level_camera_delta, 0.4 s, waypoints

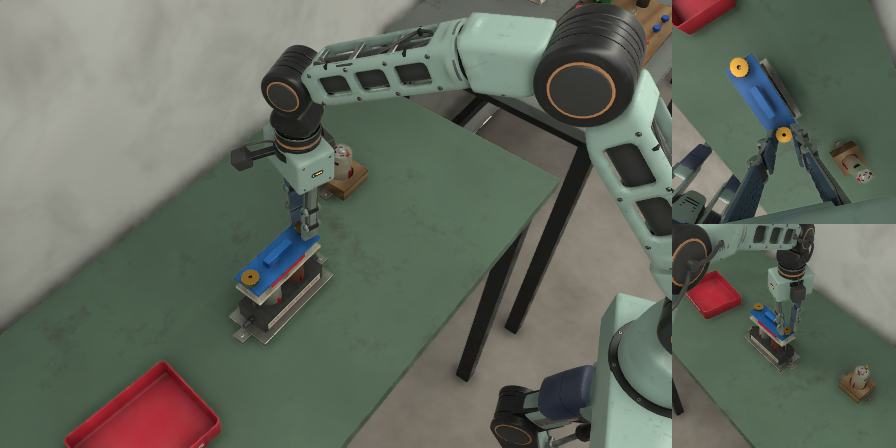R -48 829 656, 0 100 0, -55 0 83, 25. Base. Camera 1841, 0 79 62, 100 -1 0

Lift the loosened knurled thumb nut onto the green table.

R501499500500389500490 B500500500
